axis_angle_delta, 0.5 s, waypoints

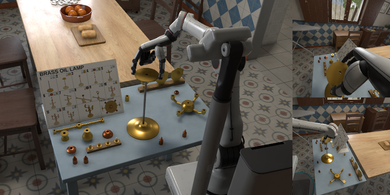R 555 178 1104, -37 20 -90, 50 87 -1, 74, tips 22 2 177, 21 131 179, 9 64 89, -15 61 80, -31 59 72. Camera -686 578 1975, 75 -24 -62, -27 -96 5

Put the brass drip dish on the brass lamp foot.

position: 0.0 0.0 -1.1; gripper: 5.9; thumb: 0.1 1.9 0.0; index: 0.1 -1.8 0.1; middle: 0.0 -0.1 0.0; ring: 0.0 0.0 0.0; little: 0.1 0.0 0.0
